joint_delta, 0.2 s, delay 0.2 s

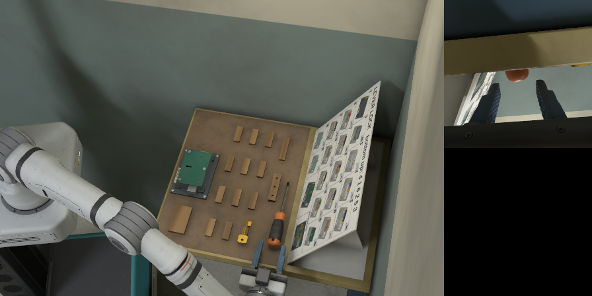R joints 38 81 49 75 103 48, 687 -223 38, 31 95 -5, -95 31 1, 47. Torso joints 516. Base. Camera 645 -918 1544, -4 56 -83, 100 -6 -8

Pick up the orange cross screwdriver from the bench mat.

R479516503507484485500 B500500500
